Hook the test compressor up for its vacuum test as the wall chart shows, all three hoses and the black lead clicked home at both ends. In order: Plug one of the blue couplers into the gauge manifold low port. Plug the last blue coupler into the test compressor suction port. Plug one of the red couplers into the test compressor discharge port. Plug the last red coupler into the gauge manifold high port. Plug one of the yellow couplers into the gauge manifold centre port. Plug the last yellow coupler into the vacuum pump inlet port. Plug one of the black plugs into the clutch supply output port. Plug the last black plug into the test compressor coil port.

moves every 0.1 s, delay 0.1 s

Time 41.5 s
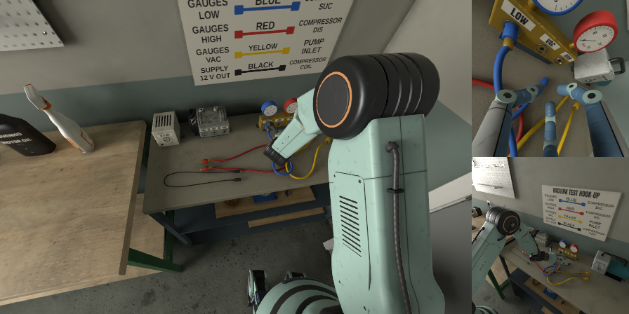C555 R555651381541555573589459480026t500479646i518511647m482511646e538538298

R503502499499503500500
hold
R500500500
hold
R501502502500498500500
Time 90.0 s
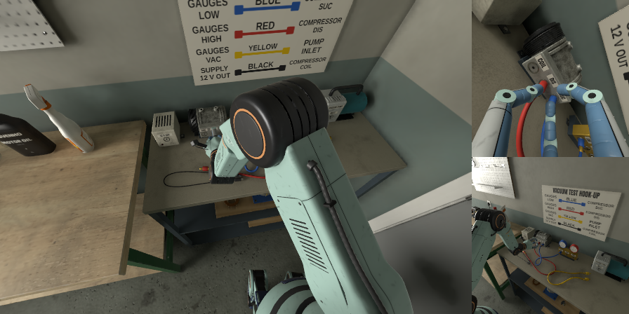C555 R474645377478535591579452538026t500479646i518510646m482511646e511544294

R504498489498483497500
R504500489497482498500
R504501489498482498500
R504503488498482498500
R504503488497482498500
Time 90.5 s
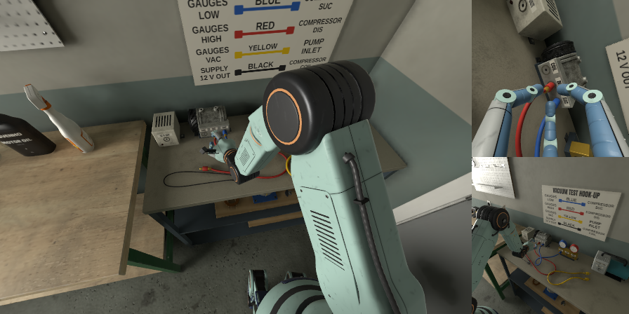C555 R475645370452540578560450563026t500479646i518510646m482511646e522539295

R504503489497482497500
R504503489498482497500
R504503489498482498500
R504503490497482498500
R504503490497482497500
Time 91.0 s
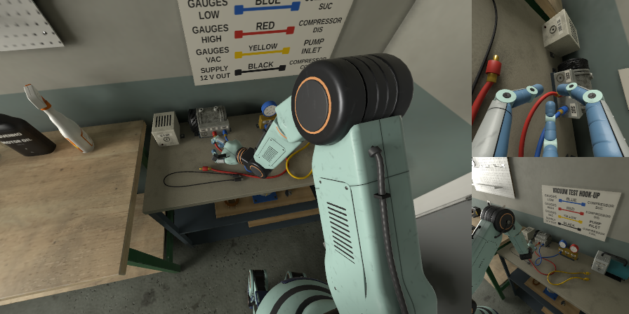C555 R477647363431546556534451581026t500479646i518510646m482511646e532538297

R503503489498482497500
R503503489498482498500
R503504489497482498500
R503504490497482497500
R503504490498482497500
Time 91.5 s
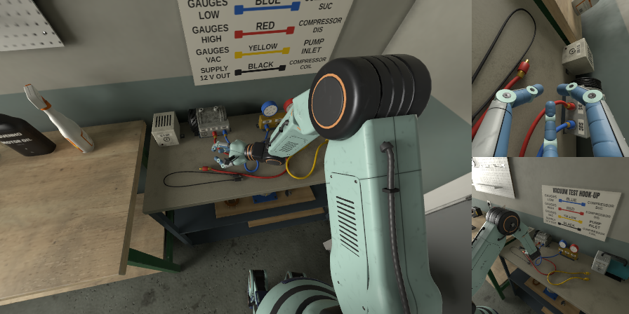C555 R478649356419551529503454589026t500479646i518510646m482511646e537539299

R503505489498482498500
R503506489497483498500
R503506491497485498500
R502505493498489498500
R501503495499492499500
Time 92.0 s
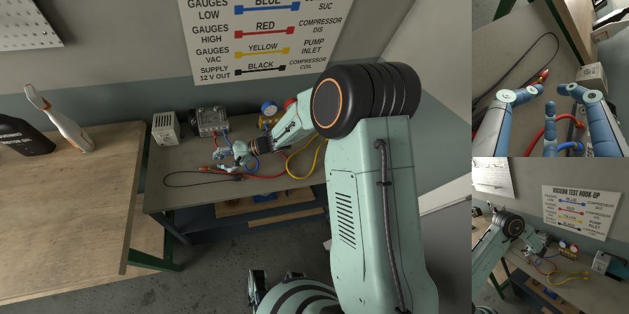C555 R479652350417555503476458588026t500479646i518510646m482511646e539543302

hold
hold
Rt500501500m501499500
R497502500500499499500t500510500i492495500m504498500
R493504500500498499500
